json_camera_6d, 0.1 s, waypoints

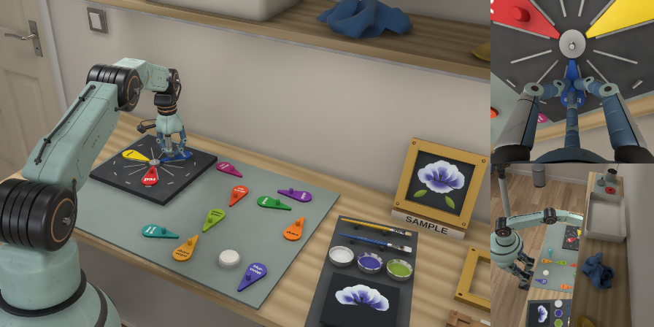R -235 -31 1650, 2 85 52, 1 -52 85, 7, tips 0 -12 145, 10 6 145, -10 6 145. Base. Camera 912, 1 -84 -54
{"arm": {"position": [-0.235, -0.031, 1.650], "rotation": [-1.000, 0.016, 0.018, 0.007, -0.522, 0.853], "gripper": 0.007, "thumb": [0.000, -0.012, 0.145], "index": [0.010, 0.006, 0.145], "middle": [-0.010, 0.006, 0.145]}, "base": [0.000, 0.000, 0.000]}

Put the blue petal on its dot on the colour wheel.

{"arm": {"position": [-0.235, -0.031, 1.651], "rotation": [-0.999, 0.024, 0.023, 0.007, -0.526, 0.851], "gripper": 0.000, "thumb": [0.000, -0.011, 0.145], "index": [0.010, 0.006, 0.145], "middle": [-0.009, 0.006, 0.145]}, "base": [0.000, 0.000, 0.000]}
